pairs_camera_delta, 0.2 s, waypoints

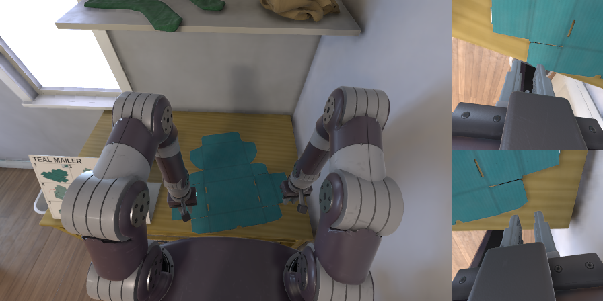R 244 191 808, 0 60 80, 99 -9 7, 21. L -151 224 794, -1 64 77, 99 -10 9, 21. Base. Head 2 54. Camera 895, 0 -59 -81

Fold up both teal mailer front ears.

R: position x=+13 y=+23 z=+43 rotation rx=+0.4 ry=-1.1 rz=-1.4 grip=-11 | L: position x=-10 y=+41 z=+28 rotation rx=-1.3 ry=-0.8 rz=-1.2 grip=-11
